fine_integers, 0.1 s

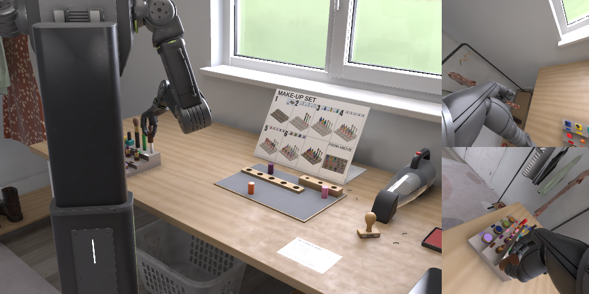R 353 -168 921, -1 0 -100, 68 74 0, 15, tips 13 25 104, 20 52 105, 5 52 105, -8 35 47, -18 34 43. L 547 32 1351, 0 0 -100, -100 0 0, 81, tips 13 10 103, 18 -89 104, 3 -90 105, -11 -90 102, -24 -88 86. Base. Camera -1330 -223 1511, 92 -12 -36, -13 -99 0
35312,-16801,92067,-11397,-29211,24,1463,1292,2476,10445,1977,5202,10520,541,5196,10521,-817,3513,4738,-1814,3448,4294,54678,3177,135108,-22209,22218,44,8060,1267,1035,10330,1772,-8903,10426,334,-8952,10525,-1053,-9010,10210,-2365,-8787,8574,0,0,0

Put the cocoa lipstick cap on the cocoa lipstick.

38823,-11904,90055,-10207,-29677,0,0,1378,3489,10182,1897,4691,10352,500,4634,10313,-825,3527,4729,-1784,3452,4283,54673,3182,135111,-22213,22223,55,8060,1267,1035,10330,1773,-8903,10426,334,-8952,10525,-1053,-9010,10210,-2365,-8787,8574,-1,-3,0
